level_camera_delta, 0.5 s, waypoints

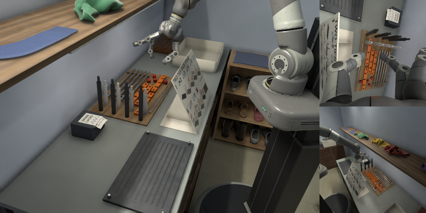R 23 502 1207, -37 91 -20, -92 -34 19, 40, tips 0 -33 176, 30 124 158, 0 30 178, -30 124 158. Base. Camera 820, 3 54 84, 100 -5 0

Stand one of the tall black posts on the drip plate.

R471531480465556499501t500500500i500502499m500501500r500502499 B500500500
